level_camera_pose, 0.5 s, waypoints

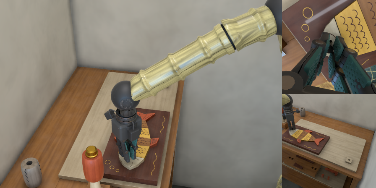R -41 815 806, 0 100 0, 82 0 57, 10. Base. Camera 906, 0 58 81, 100 0 0
R490704452500600500582500557010 B500500500

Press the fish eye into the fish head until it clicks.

R490707452500600500582500557000
